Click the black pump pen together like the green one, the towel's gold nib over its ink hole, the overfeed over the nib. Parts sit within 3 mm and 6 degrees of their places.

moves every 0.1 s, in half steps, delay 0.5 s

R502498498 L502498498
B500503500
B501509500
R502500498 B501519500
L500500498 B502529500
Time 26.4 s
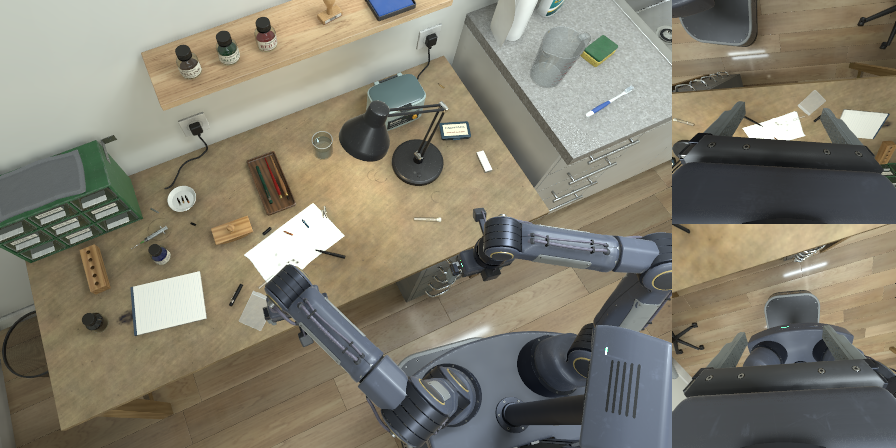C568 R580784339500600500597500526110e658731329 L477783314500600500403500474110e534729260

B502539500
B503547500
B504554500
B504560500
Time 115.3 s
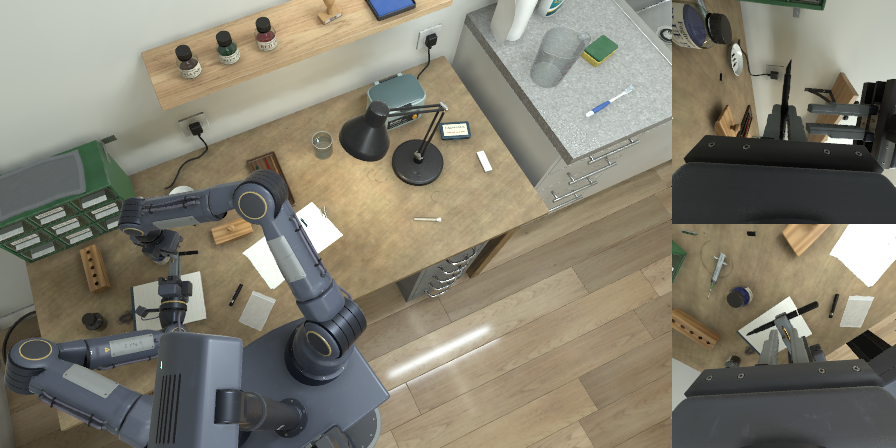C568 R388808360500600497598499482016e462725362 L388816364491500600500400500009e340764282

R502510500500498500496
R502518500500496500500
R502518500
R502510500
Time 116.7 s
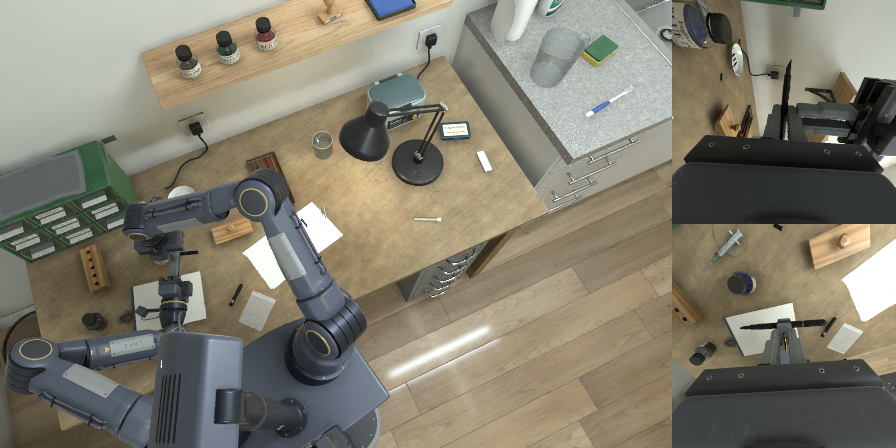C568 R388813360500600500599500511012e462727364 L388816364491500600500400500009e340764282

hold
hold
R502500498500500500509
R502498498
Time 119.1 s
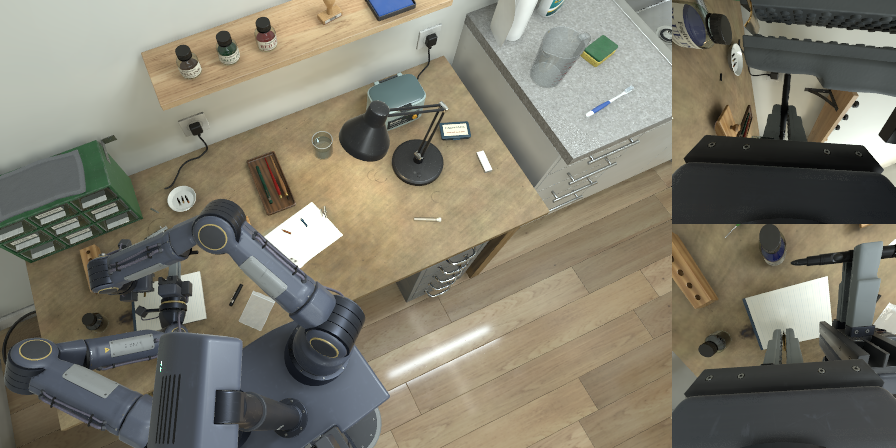C568 R369821339499599512600500509006e440733348 L388816364491500600500400500009e340764282

R503474530504414513500
R503474530507414515500
R503476530508414515500
R501478532513414516500e546520545
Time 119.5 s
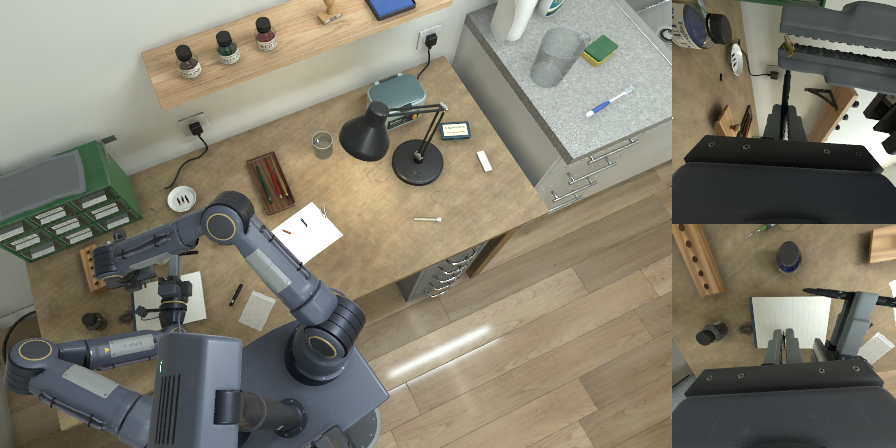C568 R369818345492599510593504537005e444732353 L388816364491500600500400500009e340764282

R500490535515418518500
R498502535517426518500
R498514525512448512500
R500520512509468507500
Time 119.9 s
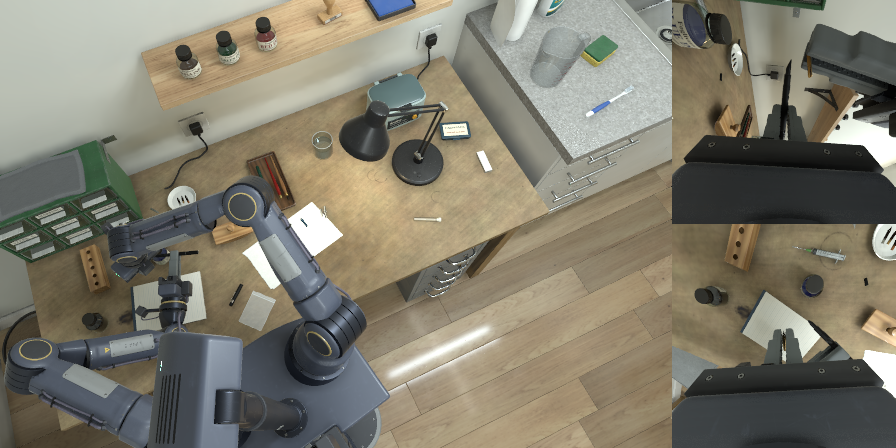C568 R369813352478597504553508584005e454733363 L388816364491500600500400500009e340764282

R501514504505484505500
hold
R502498500
hold
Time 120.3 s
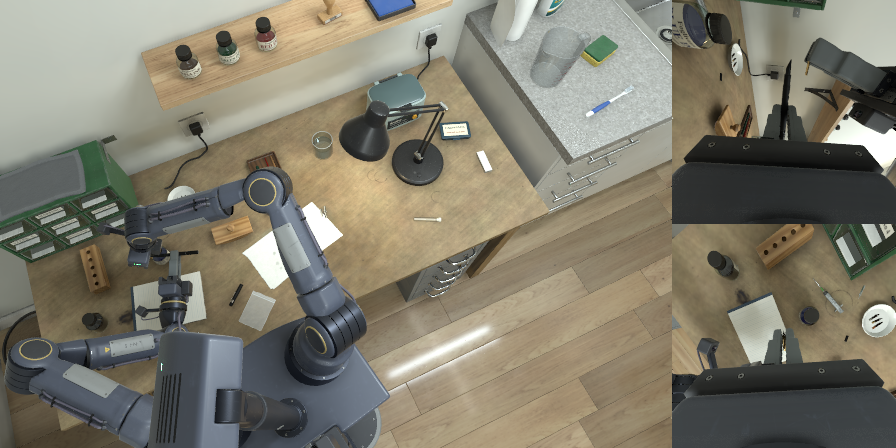C568 R368812359466594498500502600005e463737372 L388816364491500600500400500009e340764282

hold
R502502500501500494500
R502504500501502492500
R502506500501502494500
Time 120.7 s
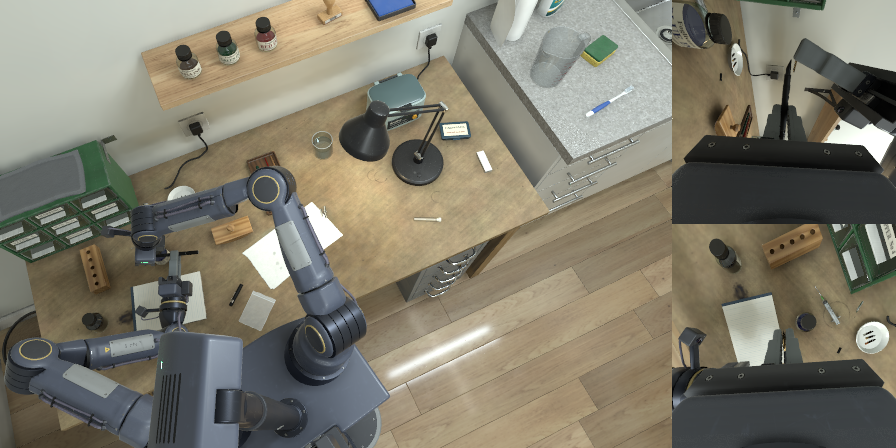C568 R368814360463593497489499599005e464740374 L388816364491500600500400500009e340764282

hold
R504502499
R504502499
R506502499
R506500499
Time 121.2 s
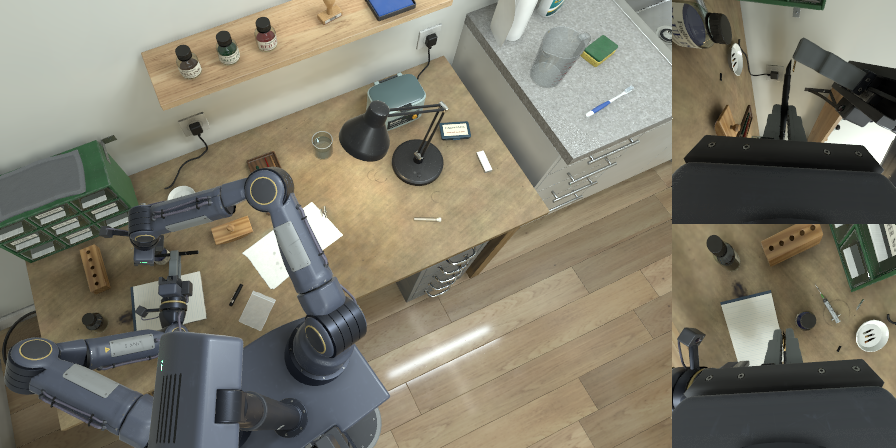C568 R368815360466594498490499599005e463740373 L388816364491500600500400500009e340764282

R506498501
R506498501
R506500499
R506500497
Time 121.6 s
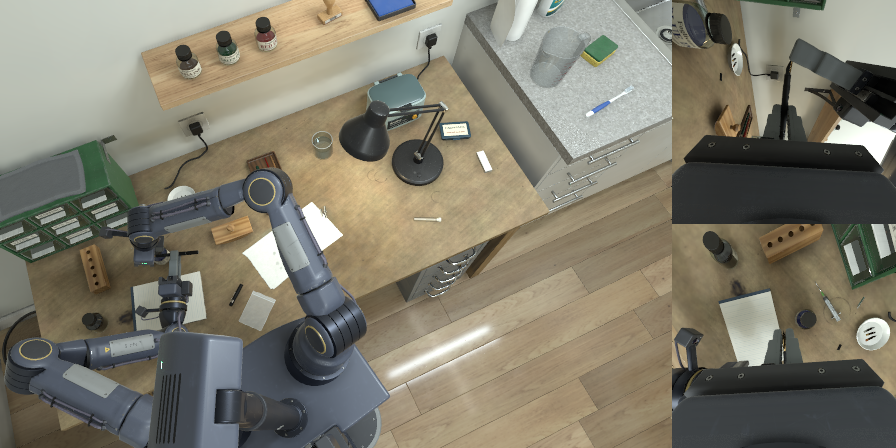C568 R368816360467594498490499600005e462741373 L388816364491500600500400500009e340764282

R504500499
R504500501
R504500501500500498500
R506500499499500496500
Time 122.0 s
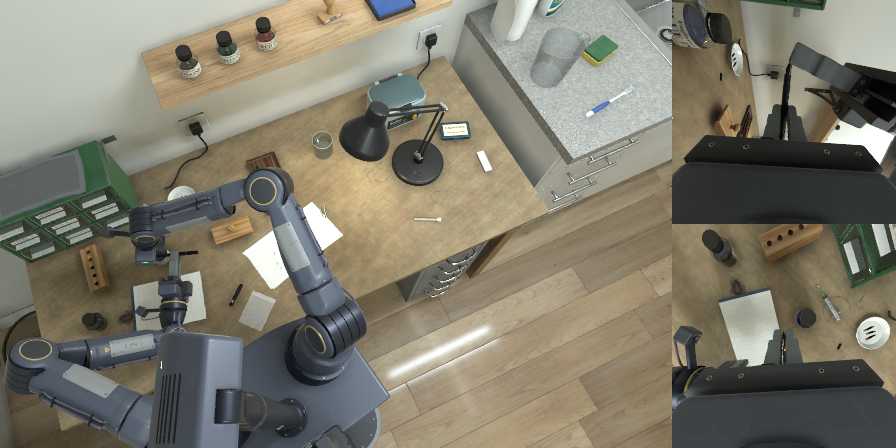C568 R369816361467594498490498600005e463740373 L388816364491500600500400500009e340764282

hold
hold
hold
R504498499501500496500
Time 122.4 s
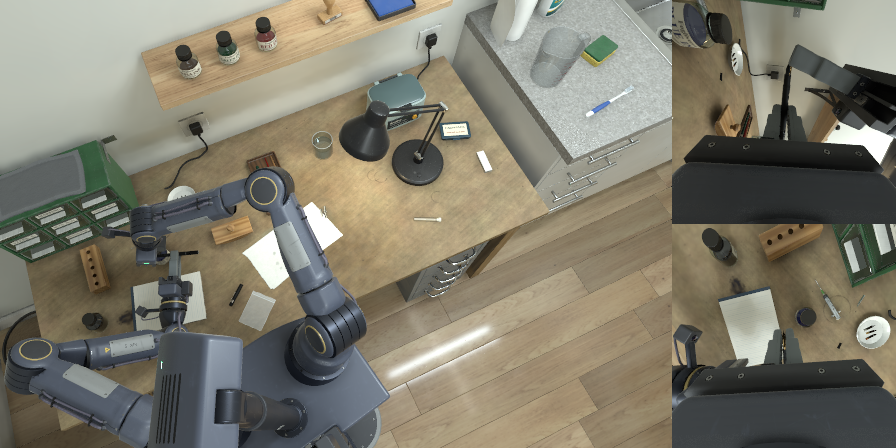C568 R369816361467594498490499600005e463740373 L388816364491500600499400500009e340764282

R508498499501500492500
R512498500501500494500
R514500500
R516498501
R516498501
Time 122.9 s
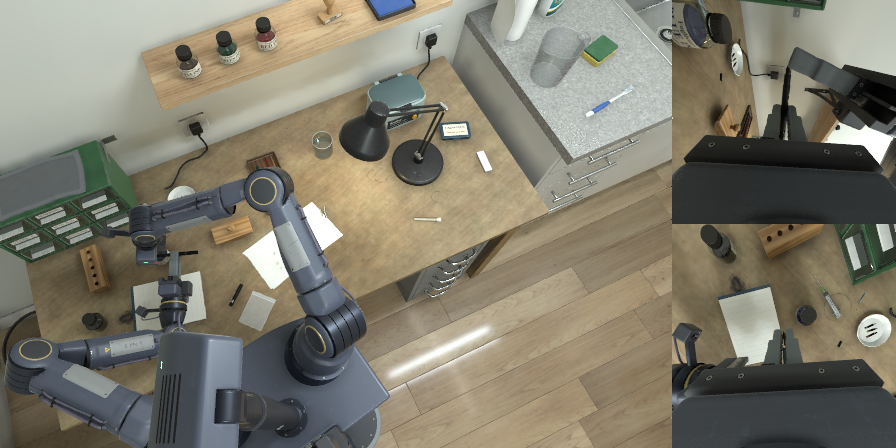C568 R370816361469595498490499600005e463740373 L388816364491500600500400500009e340764282

R518500501e509504507
R518500501
hold
R512500500
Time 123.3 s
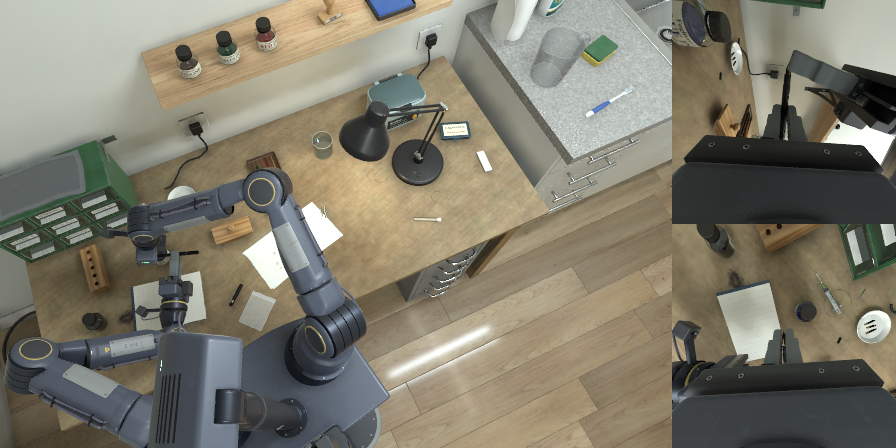C568 R371816361472596498490499600005e463740373 L388816364491500600500400500009e340764282

R506500499
R500500498
R496500499
R494500499
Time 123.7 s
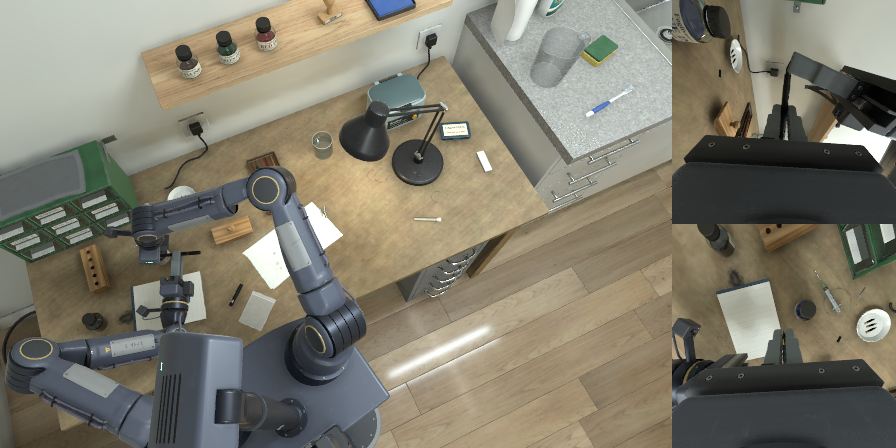C568 R373816361471596498490499600005e464740374 L389816364493500600500400500009e340764282

R496500499
R498498498
hold
R504498499500500500500
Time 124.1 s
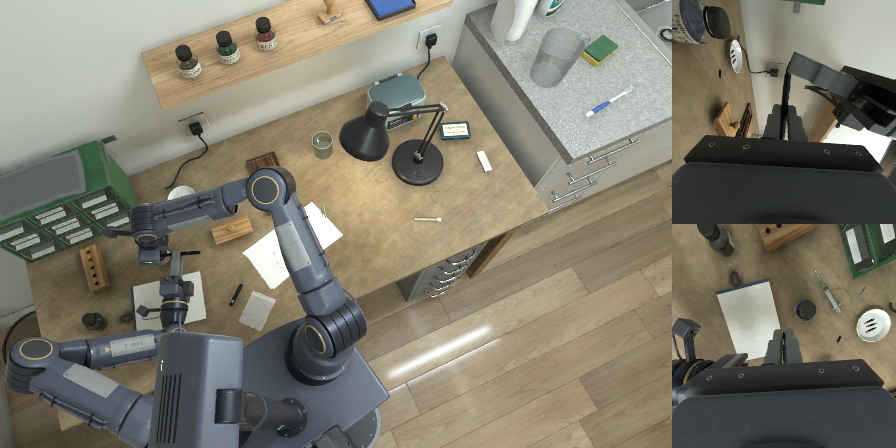C568 R372816361472596498490499600005e464740373 L389816364492500600500400500009e340764282

hold
hold
hold
R502498500500500500511
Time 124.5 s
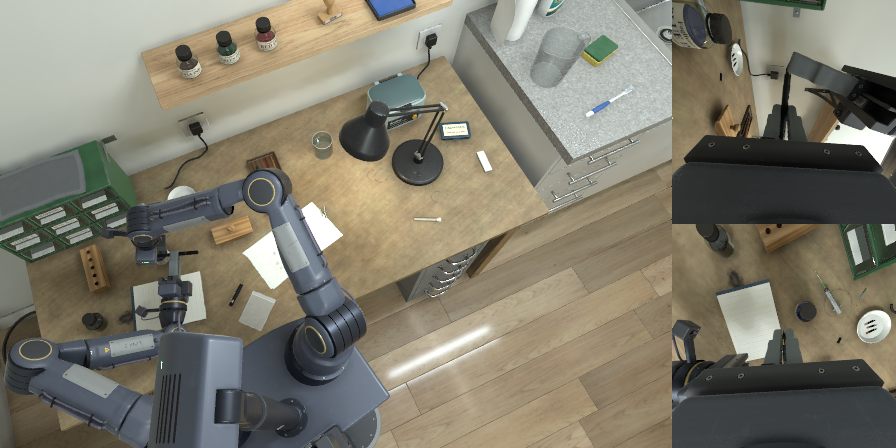C568 R371816361473596498490499600005e462740373 L388816364491500600500400500009e340764282

hold
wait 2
R502492498
R502480498
R503458504502494500511
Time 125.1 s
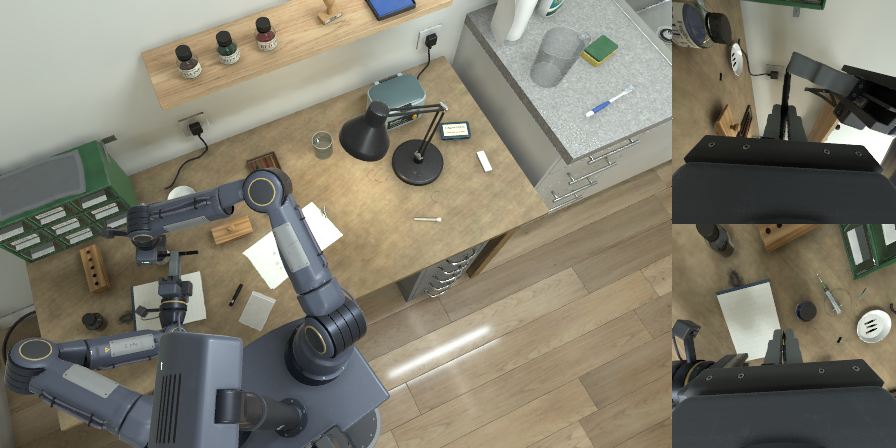C568 R371816361473596498490499599005e462740373 L388816364491500600500400500009e340764282

R506436511506486497500
R512424535509476492500
R519426566514466488500e504494499
R525454593516456485500 L497498496
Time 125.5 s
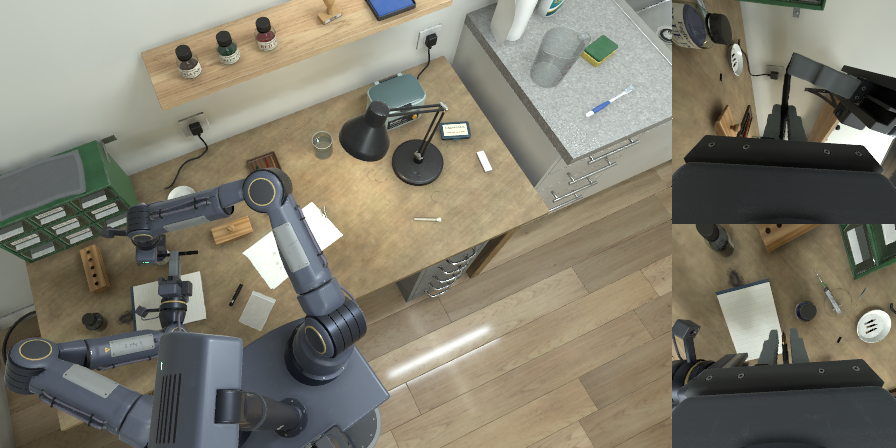C568 R371816361473596498490499600016e462740373 L388816364491500600500400500009e340764282

R530492609516452485500 L488498490
R530538598516448483500 L481500485
R523580569515446481500 L483498484
R515608540513446482500e474564514 L488498490
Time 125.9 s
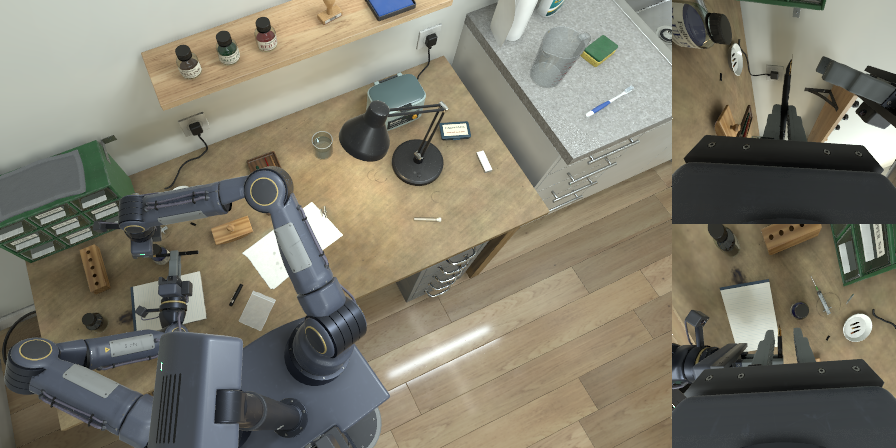C568 R372804364476597499480496598027e464736371 L388816364491500600500400500009e340764282

R510620523511446482500e469568511
R511624516509448482500e467568507
R508622513507452483500e466568501
R508610511506460485500e469568499
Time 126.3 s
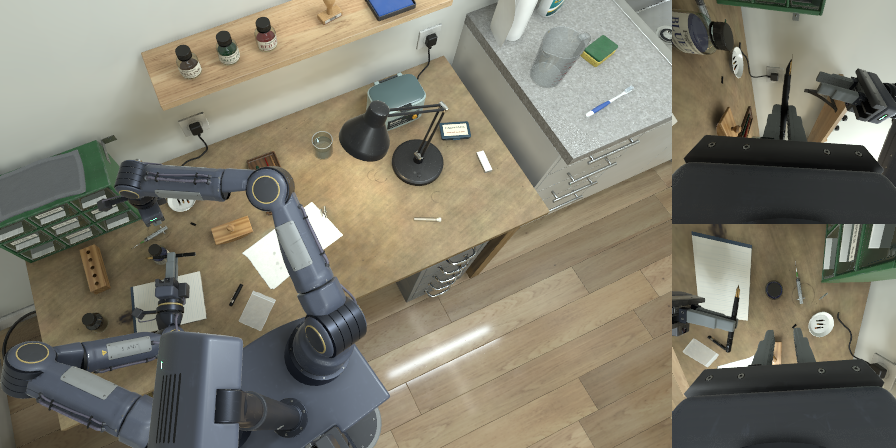C568 R377801385486599504448490585027e463740374 L385816362491500600500400500009e339763280

R507594507504468487500
R505572505503478493500
R502546502502490498500
R502528500
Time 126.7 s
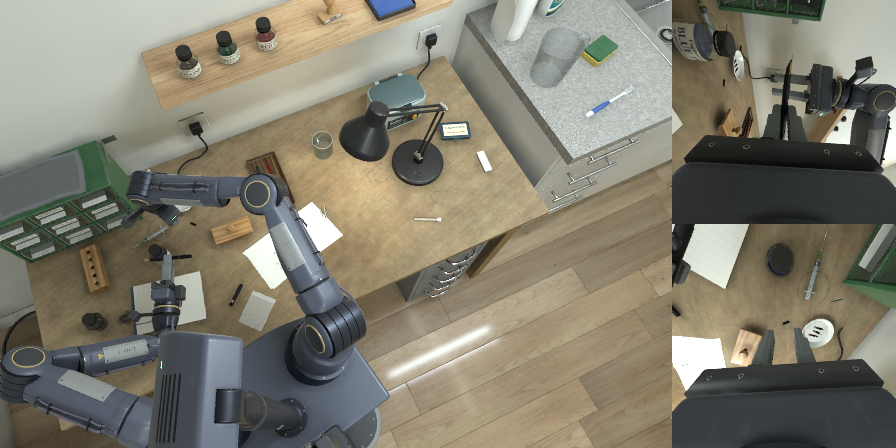C568 R380826391497600508419493558027e458754376 L383816361491500600500400500009e338762278

hold
hold
hold
hold
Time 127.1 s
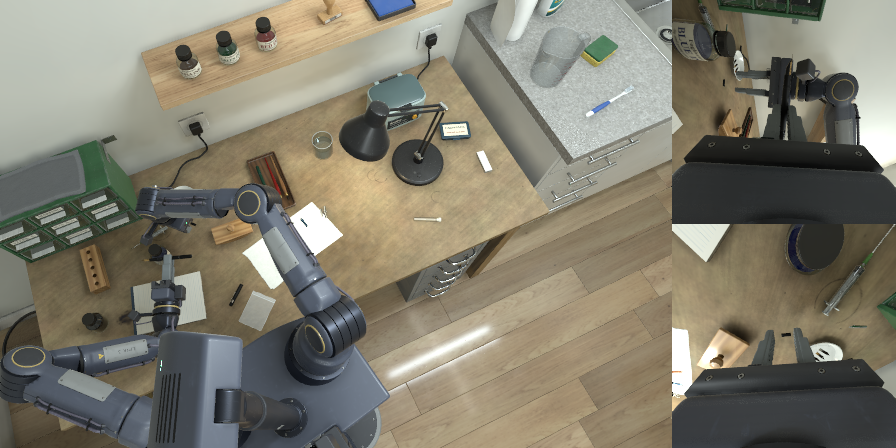C568 R381845393504599511407500538027e452765375 L383816361491500600500400500009e338762278

R509504517
R516512534
R517518540
R514518534
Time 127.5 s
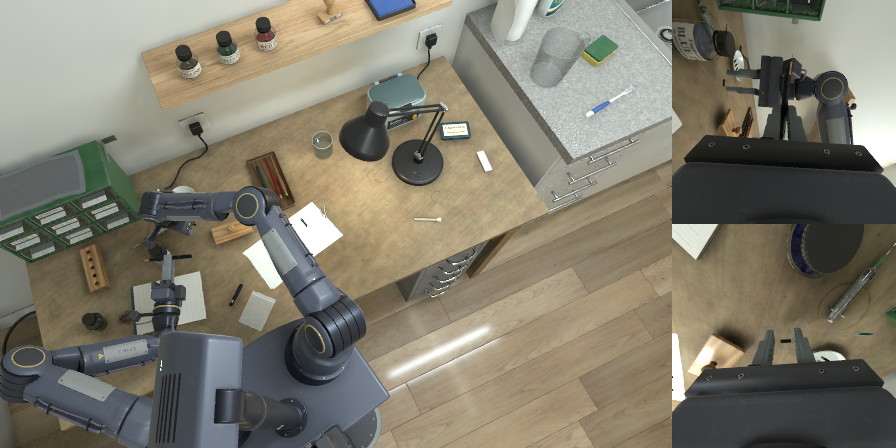C568 R381850394505599511406500535027e452767375 L384816361491500600500400500009e338762278

R509520519
R505522505
R502518500
R502510500
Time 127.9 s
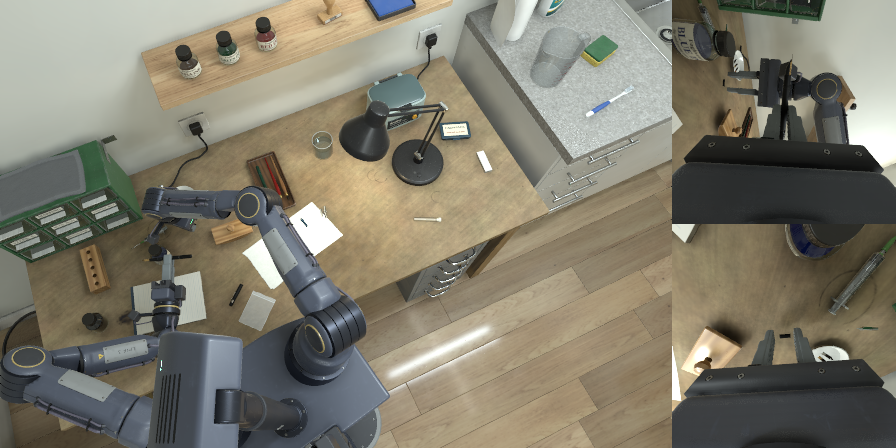C568 R382852398505599511407500535027e452769376 L384816361491500600500400500009e338762278

hold
hold
hold
hold
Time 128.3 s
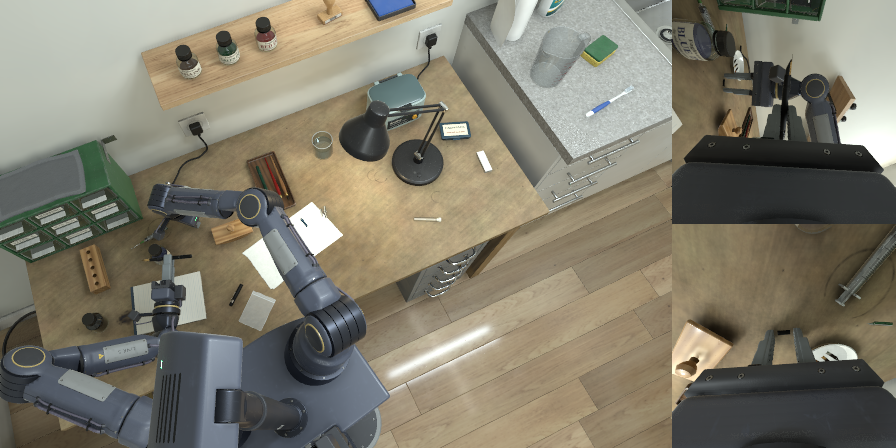C568 R383857402505599511406500535027e453772376 L384816361491500600500400500009e338762278

hold
hold
R502500498500500500490
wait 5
R502498498
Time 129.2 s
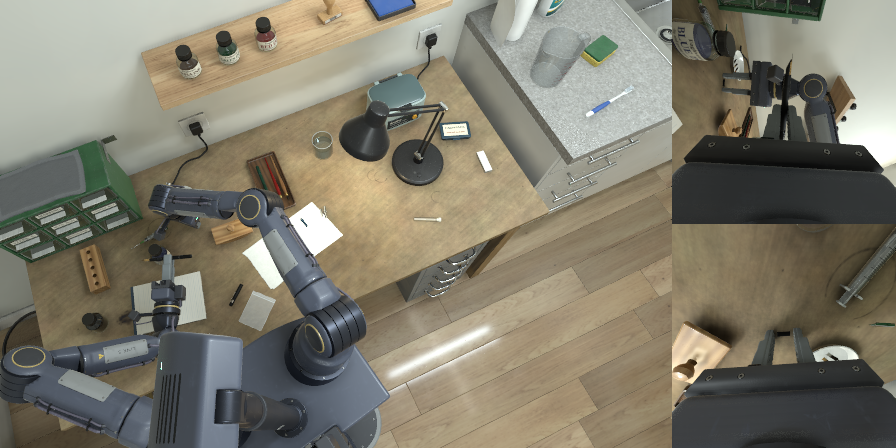C568 R383857402504599511406500535027e452773376 L384816361491500600500400500009e338762278

R502488498
R502472498500504500500
R502446498500522502500
R501426494499542504500e508464501
R498410490497564507500e508458499
R498406486497580507500e501456494
R496408487497588507500e498456490
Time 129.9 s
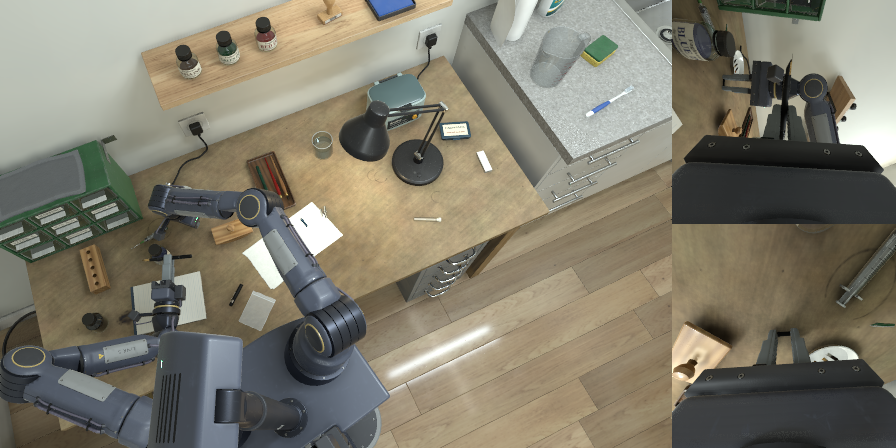C568 R383857402504599511406500535019e452772376 L384816361491500600500400500009e338762278

R498412486497592507500e498460490
R495420483497590505500
R492424475496590503500
R488434461496588501500
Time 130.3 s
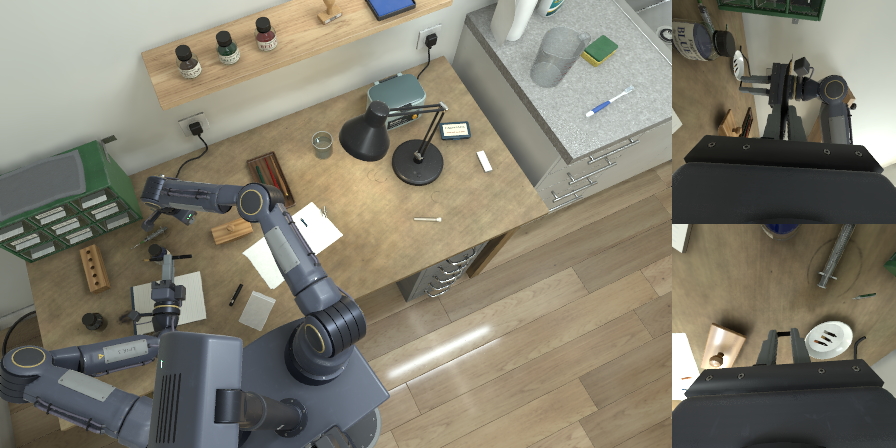C568 R383843401505599509420498560019e454764376 L384816361491500600500400500009e338762278

R484442452496590501500
R480458440496590501500
R477470431496590499500e483486481
R476482425495590497500
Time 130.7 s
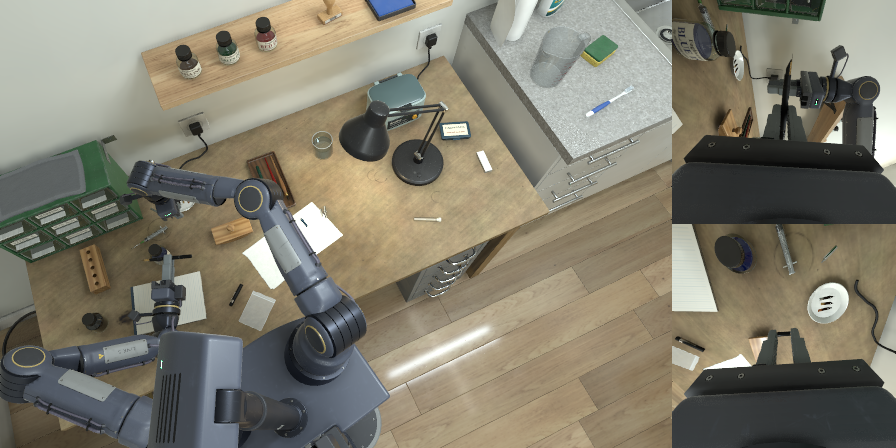C568 R382824398504600504473497596019e454755374 L384816361491500600500400500009e338762278

R473488419495590497500
R470490418497588494500
R468490412497588492500
R471496420497576492500
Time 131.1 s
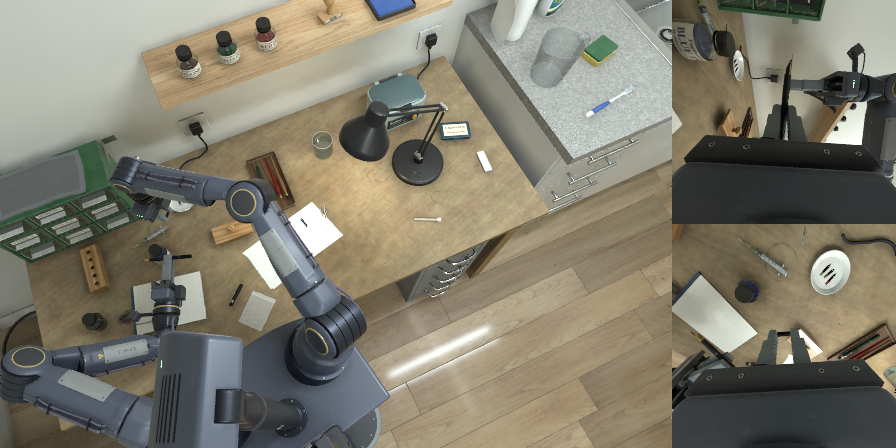C568 R378813388504600498536500593019e451748370 L384816361491500600500400500009e338762278

R479504434497560494500e478502479
R489516459498536498500e489510494
R499522484498514500500
R503518495
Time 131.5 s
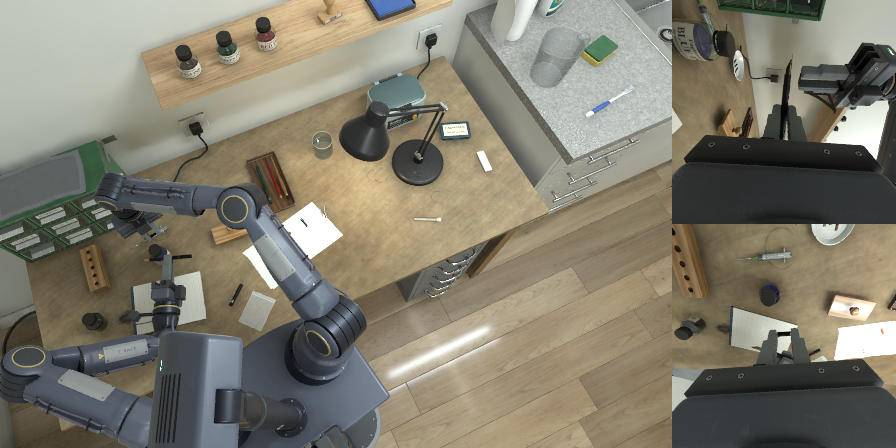C568 R372810372504600493585500553019e447744365 L384816361491500600500400500009e338762278

hold
hold
hold
R502504502
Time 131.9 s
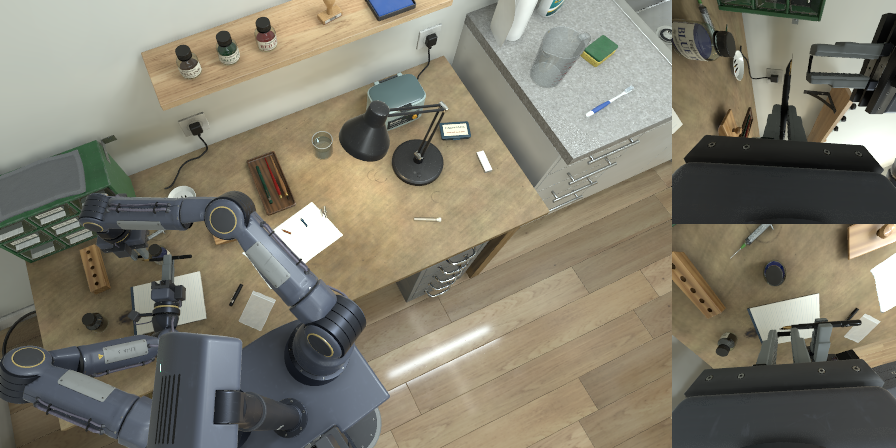C568 R367811358505599489599497512019e442744360 L383816361491500600500400500009e338762278

R502508502502502500500
R504510499
R504506497
hold
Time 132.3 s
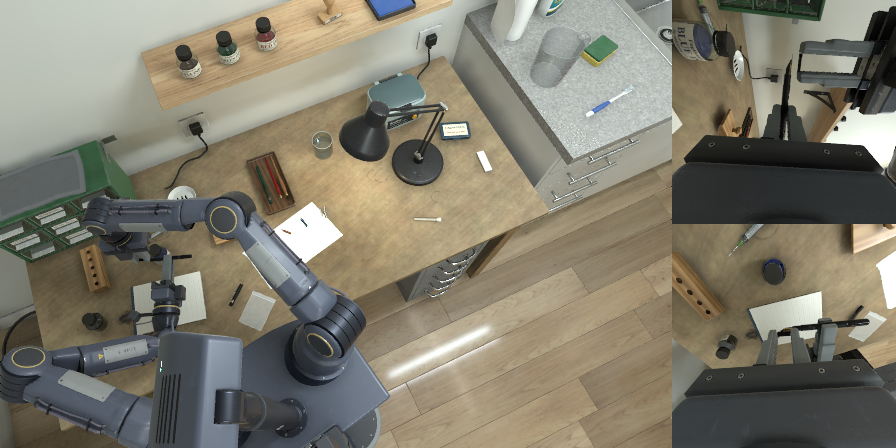C568 R367813357504599488599497510019e442745360 L383816361491500600500400500009e338762278

R504500499
R504500499
hold
hold
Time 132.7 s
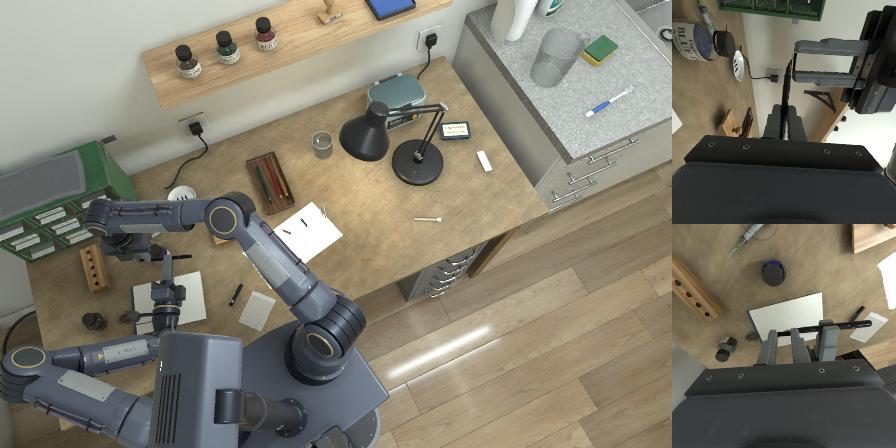C568 R367815358505599489600496509019e442745360 L383816361491500600500400500009e338762278

hold
R504500499
R504500501
R506500501
R508500501
R510500500
R512500500
R514500500
R514500500
R510500500
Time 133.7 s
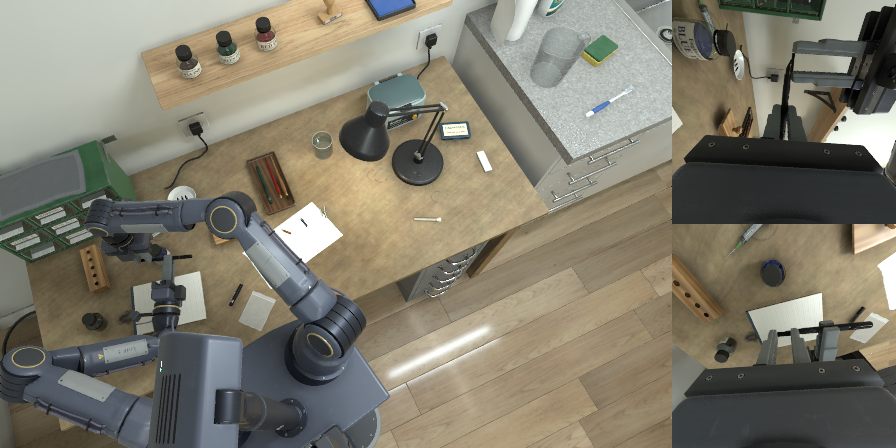C568 R367815358504599489600497509019e442745360 L384816361491500600499400500009e338762278

hold
R504502501
R502502500
R500500500
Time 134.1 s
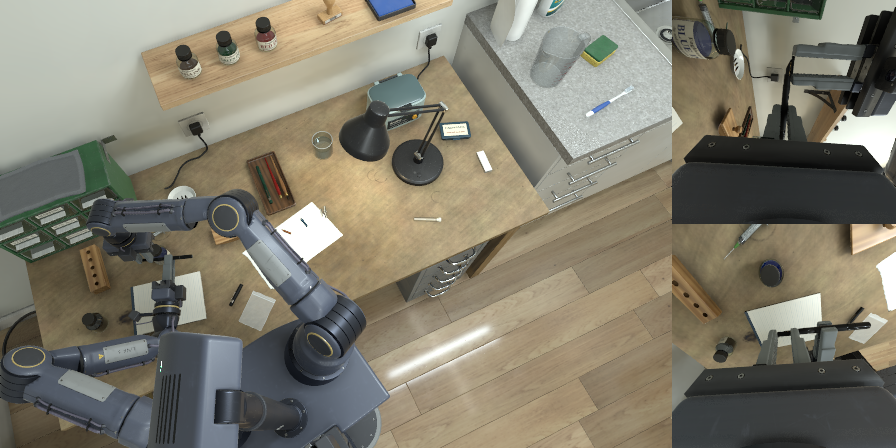C568 R369815358504599489600497509019e444744361 L384816361491500600499400500009e338762278

R500500500
hold
hold
hold
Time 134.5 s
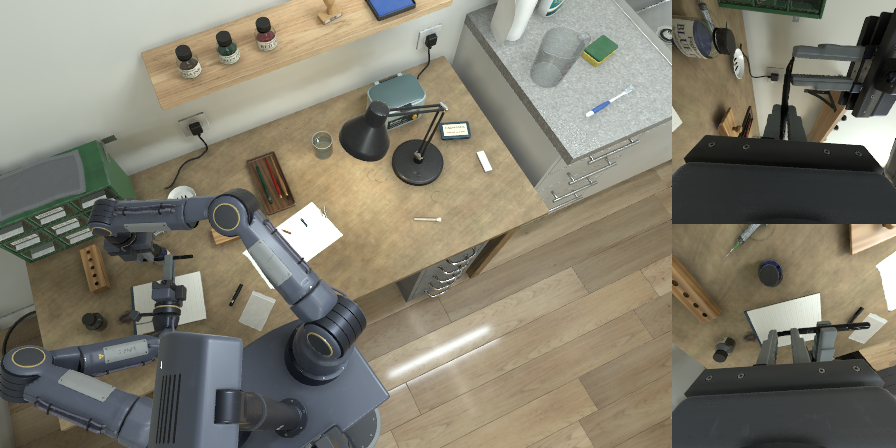C568 R369815358504599489600497509019e444744361 L384816361491500600499400500009e338762278

hold
hold
R502498500 L502498500500500500500
hold
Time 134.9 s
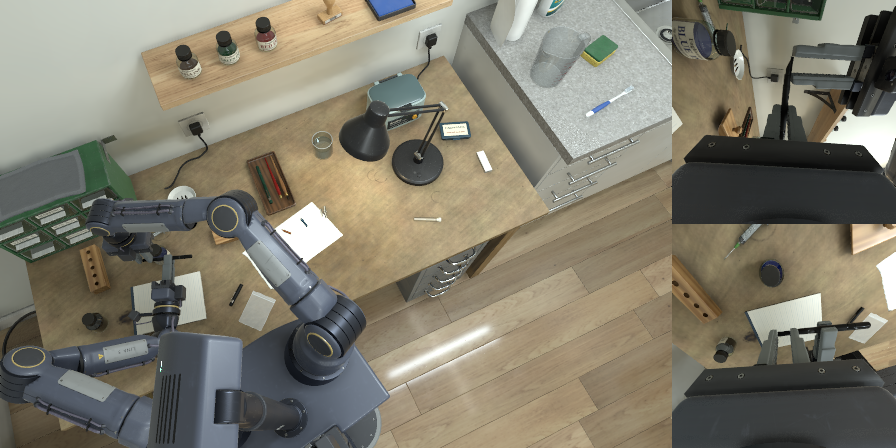C568 R368815358504599489600497509018e443745361 L384816361491500600499400500009e338762278

hold
hold
hold
R504498499500500500505
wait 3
R502492500500500502508
R502478498
R508456497500490502500
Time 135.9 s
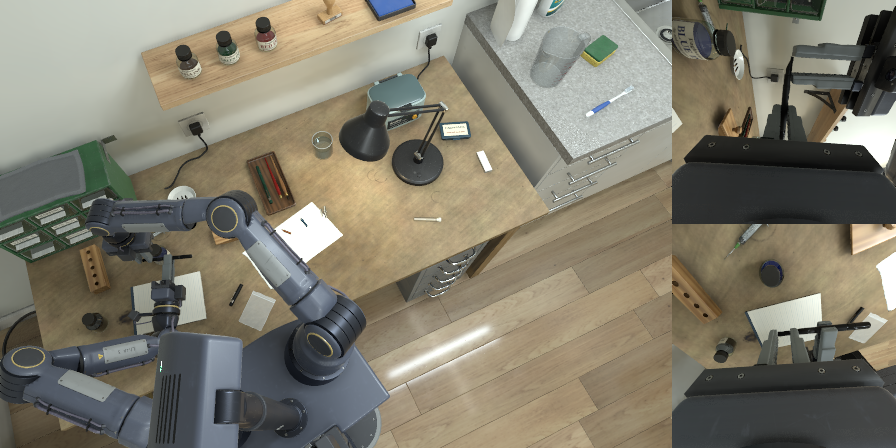C568 R368815358505599489599497509017e443745361 L384816361491500600499400500009e338762278

R519430493501470504500
R540418487499448506500
R573436478499432508500e569450525
R601460472499420508500e593452536 L499500496
